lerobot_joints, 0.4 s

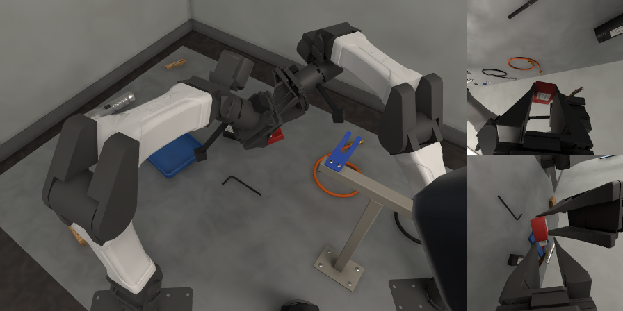R joints 22 55 40 84 23 -4, 411 13 154, -34 86 -39, -24 32 92, 32. L joints 32 0 111 28 65 -39, 377 47 134, 28 -68 -68, 96 23 17, 34. Camera -159 125 741, 63 -2 -78, -4 -100 0
{"right_j1.pos": 22.4, "right_j2.pos": 54.5, "right_j3.pos": 40.1, "right_j4.pos": 83.8, "right_j5.pos": 22.9, "right_j6.pos": -4.1, "right_grip.pos": 43, "left_j1.pos": 31.9, "left_j2.pos": 0.0, "left_j3.pos": 111.0, "left_j4.pos": 27.9, "left_j5.pos": 64.9, "left_j6.pos": -39.1, "left_grip.pos": 46}

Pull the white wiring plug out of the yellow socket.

{"right_j1.pos": 22.4, "right_j2.pos": 53.9, "right_j3.pos": 42.4, "right_j4.pos": 82.2, "right_j5.pos": 22.9, "right_j6.pos": -3.8, "right_grip.pos": 29, "left_j1.pos": 31.9, "left_j2.pos": 0.0, "left_j3.pos": 111.0, "left_j4.pos": 27.9, "left_j5.pos": 64.9, "left_j6.pos": -39.1, "left_grip.pos": 33}
